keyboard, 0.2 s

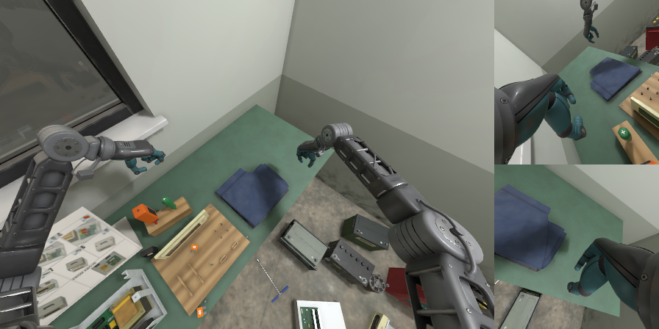R 269 647 400, 20 95 -25, -59 32 74, 17, tips 15 24 124, 15 69 125, 7 44 74, -10 41 66. L -325 491 287, 0 100 0, -80 0 -60, 17, tips 16 -23 106, 17 -66 107, 6 -44 74, -10 -40 66. Base. Head 11 59. Camera 828, 0 86 52, 100 0 0

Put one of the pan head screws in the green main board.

R> x1 L> d13 f23 s3 e8 x2 thumb 0 -4 -1 index 0 4 -2 middle 0 1 1
